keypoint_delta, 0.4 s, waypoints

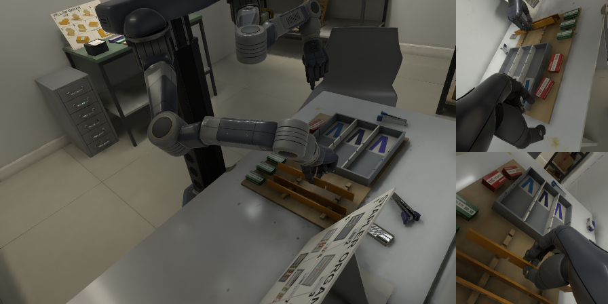R 137 589 602, 0 100 0, 69 0 72, 0, tips 15 39 124, 24 53 126, 7 54 125, -9 40 61, -20 39 55. L 213 516 1003, 0 100 0, -2 0 100, 24, tips 15 -20 124, 15 -75 126, 6 -43 75, -10 -40 66, -21 -39 60. Base. Camera 1397, -10 61 79, 99 16 0

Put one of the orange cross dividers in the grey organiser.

R550478557503499498503499498t501510497i498493497m500495498r499501496l500501497 L500500500500500496500500505t500500500i499500499m500501500r500500500l500500500 B500500500
